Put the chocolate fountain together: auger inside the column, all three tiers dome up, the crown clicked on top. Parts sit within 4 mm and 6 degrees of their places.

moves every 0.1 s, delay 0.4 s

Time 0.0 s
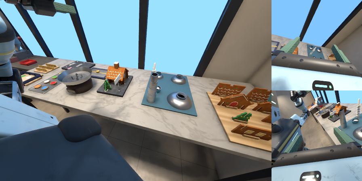C539 R572530274410518541544528585110e612576199 L461490346558513581580470448110e384544316

hold
B502498503
B509492509
B518485518
B526479526
B533473532
B537470536
B539469539
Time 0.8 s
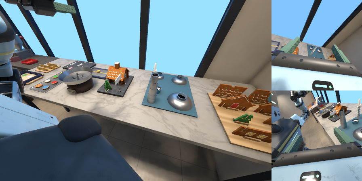C539 R572530274411518541545528585110e613577199 L461490346558513581580469448110e385544316

B539469539
B537471536
B531475531
B524480524
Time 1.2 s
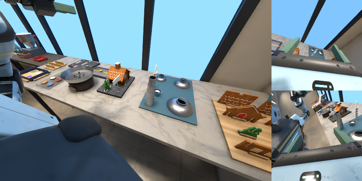C539 R572530274410518541544528585110e612576200 L461490346558513581580470448110e384544316

B516486517
B507494508
hold
hold
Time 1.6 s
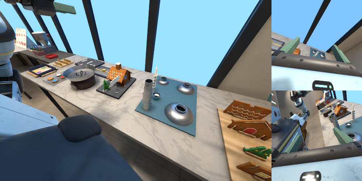C539 R572530274410518541544528585110e611576199 L461490346558513581580470448110e383544316

hold
hold
hold
hold
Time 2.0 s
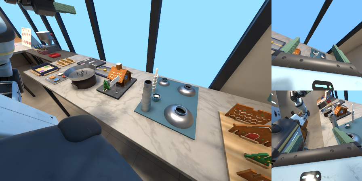C539 R572530274410518541544528585110e612576199 L461490346558513581580470448110e384544316

hold
L505506506
L512513512500501501500
L520522520499503503500
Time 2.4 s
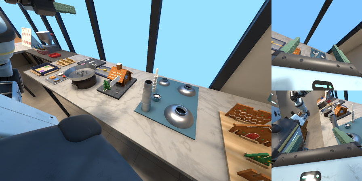C539 R572530274410518541544528585110e612576199 L461490346558513581580470448110e384544316

L526528525499506506500
L529532527498509509500
L531533525497511511488
L532534523497512512500
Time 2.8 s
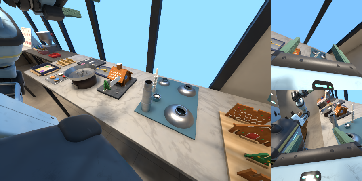C539 R572530274410518541544528585110e612576199 L466495351559515579579471447110e385546317

L533534521497513512485
L534534518497513512500
L534534516497512512489
L535533514497512513500
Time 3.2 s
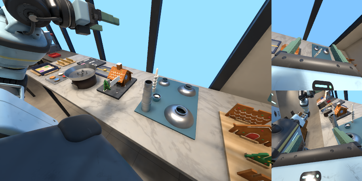C539 R572530274410518541544528585110e612576199 L479509362567527569574481436098e385545317

L536533512497513513488
L537533510497513512500
L538533508497512512489
L539533505497512512500
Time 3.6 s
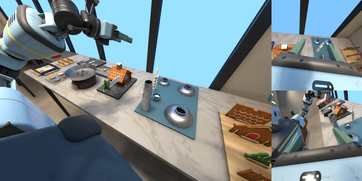C539 R572530274410518541544528585110e612576199 L495524370572544554564491423075e387527316

L540532503497513512492
L539530501497511510500
L536527500498508507500
L530522500499505504500
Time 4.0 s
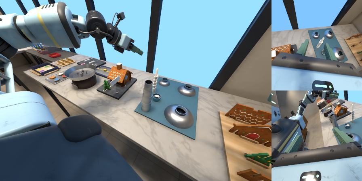C539 R572530274410518541544528585110e612576199 L511539373571559539550497413052e402508321

L523516500500502502500
L514510500
L507505499
L502502500500500500500
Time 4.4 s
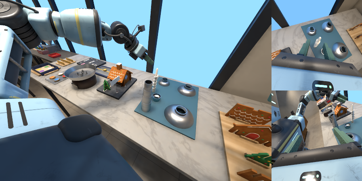C539 R572530274410518541544528585110e612576199 L527552374567569527538499407044e419504327

hold
hold
hold
L506508501
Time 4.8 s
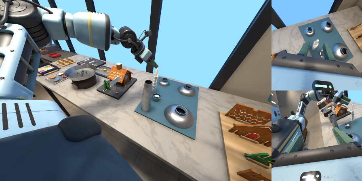C539 R572530274410518541544528585110e612576199 L530554374567569527538500407044e424503329

L512517502
L515523503e517506507
L514523503
L510518503
L507511502500500500460
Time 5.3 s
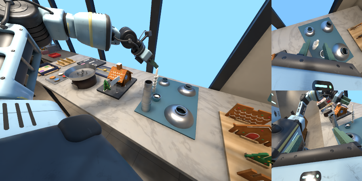C539 R572530274410518541544528585110e612577199 L532556374567569527538500407044e427503330

L504505501500500500460
L501502500500500500464
L500500500
hold
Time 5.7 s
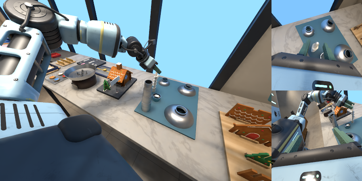C539 R572530274410518541544528585110e612576199 L537564375567569527538500407043e433505332

hold
L500492500
L500482500
L500473500
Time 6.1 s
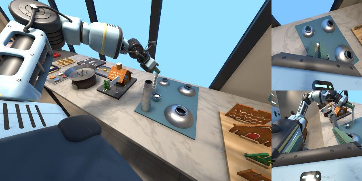C539 R572530274410518541544528585110e612576199 L538565375567569527538500407011e433505332

L497468501
L486462503
L473461506500498500500
L461465509500495500500
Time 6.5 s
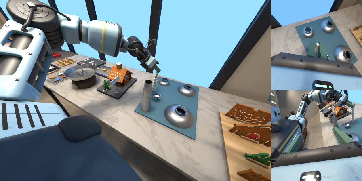C539 R572530274410518541544528585110e612576199 L538560375567569527538500407011e432504331

L453472511500492500500
L450476512500488500500e463502487
L450477513500485500500e466502486
L449477513500483500500e470501485
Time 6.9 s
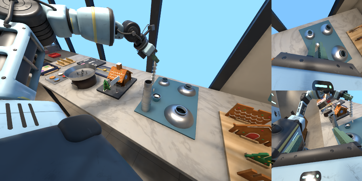C539 R572530274410518541544528585110e612576199 L530544377567569529540500408011e422502327

L448478513500481501500e473500484
L447481513500481501500e474504485
L446485514500481500500
L444491514500480500500
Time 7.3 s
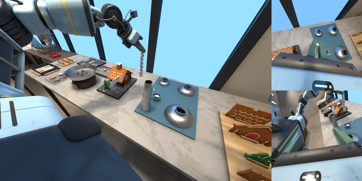C539 R572530274410518541544528585110e612577199 L508534382560568541556500417011e407503321

L443495514500480501500
L442498514500481501500
L442501514500481500500
L442503513500480500500e482527497
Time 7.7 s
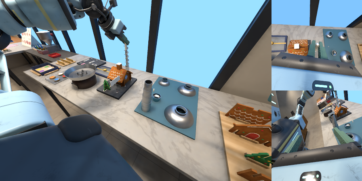C539 R572530274410518541544528585110e612576199 L485526388547569556577500436011e396506315

L442503513500480501500
L441504513500481501500
L441504513500481501500
L441504512500481501500e497537507
